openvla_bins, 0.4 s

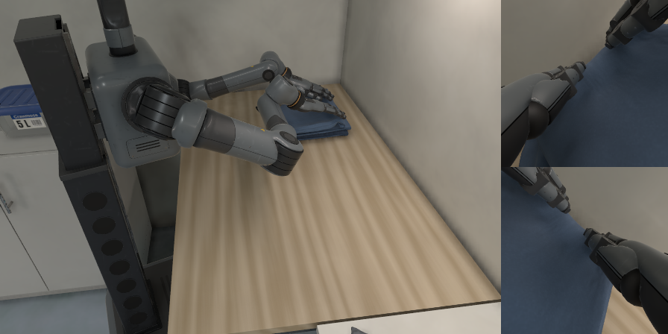R 226 -144 1332, 20 76 61, 93 -35 13, 28, tips 58 103 74, 33 143 96, 6 153 102, -22 144 97. L 213 -232 1455, 21 79 57, -98 17 13, 28, tips 58 -103 74, 33 -143 97, 6 -153 101, -22 -144 97. Base. Camera 705, -4 -81 -58

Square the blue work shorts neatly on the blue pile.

129 139 136 131 133 120 74 128 128 128 128 128 128 128 128 128 128 128 128 131 139 137 129 133 121 75 128 128 128 128 128 128 128 128 128 128 128 128 128 128 128
